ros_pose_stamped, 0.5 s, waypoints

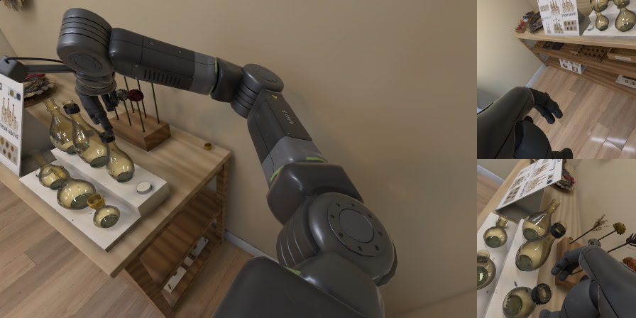R 567 -252 1048, 0 0 -100, 97 -25 0, 51, tips 15 14 125, 24 80 125, 6 80 125, -10 40 66, -21 39 59. L 421 362 1077, 0 -1 -100, -92 38 0, 44, tips 15 -17 124, 24 -77 125, 6 -76 125, -10 -40 66, -21 -39 59. Base. Head -57 40. Camera 82 -71 1335, 36 -65 -67, -84 -54 8
right_pose: {position: {x: 0.5674, y: -0.2518, z: 1.0481}, orientation: {x: 0.789, y: 0.614, z: -0.001, w: 0.001}}
right_gripper: {position: 0.0511}
right_thumb: {thumb_x: 0.0147, thumb_y: 0.0140, thumb_z: 0.1245}
right_index: {index_x: 0.0235, index_y: 0.0804, index_z: 0.1250}
right_middle: {middle_x: 0.0062, middle_y: 0.0798, middle_z: 0.1251}
right_ring: {ring_x: -0.0096, ring_y: 0.0404, ring_z: 0.0656}
right_little: {little_x: -0.0214, little_y: 0.0390, little_z: 0.0593}
left_pose: {position: {x: 0.4214, y: 0.3616, z: 1.0775}, orientation: {x: 0.555, y: -0.832, z: 0.003, w: 0.001}}
left_gripper: {position: 0.0444}
left_thumb: {thumb_x: 0.0148, thumb_y: -0.0169, thumb_z: 0.1239}
left_index: {index_x: 0.0235, index_y: -0.0765, index_z: 0.1250}
left_middle: {middle_x: 0.0062, middle_y: -0.0760, middle_z: 0.1248}
left_ring: {ring_x: -0.0099, ring_y: -0.0402, ring_z: 0.0660}
left_little: {little_x: -0.0212, little_y: -0.0386, little_z: 0.0590}
base: {forward: 0.0000, left: 0.0000, turn_left: 0.000}
head: {pan: -1.000, tilt: 0.690}

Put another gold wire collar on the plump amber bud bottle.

right_pose: {position: {x: 0.5512, y: -0.3404, z: 1.0015}, orientation: {x: 0.931, y: 0.366, z: 0.000, w: -0.001}}
right_gripper: {position: 0.0516}
right_thumb: {thumb_x: 0.0148, thumb_y: 0.0137, thumb_z: 0.1245}
right_index: {index_x: 0.0235, index_y: 0.0807, index_z: 0.1249}
right_middle: {middle_x: 0.0061, middle_y: 0.0800, middle_z: 0.1251}
right_ring: {ring_x: -0.0097, ring_y: 0.0404, ring_z: 0.0658}
right_little: {little_x: -0.0206, little_y: 0.0386, little_z: 0.0586}
left_pose: {position: {x: 0.4214, y: 0.3612, z: 1.0775}, orientation: {x: 0.555, y: -0.832, z: 0.003, w: 0.001}}
left_gripper: {position: 0.0442}
left_thumb: {thumb_x: 0.0147, thumb_y: -0.0170, thumb_z: 0.1239}
left_middle: {middle_x: 0.0058, middle_y: -0.0757, middle_z: 0.1248}
left_ring: {ring_x: -0.0101, ring_y: -0.0404, ring_z: 0.0652}
left_little: {little_x: -0.0209, little_y: -0.0385, little_z: 0.0590}
base: {forward: -0.0001, left: -0.0001, turn_left: 0.000}
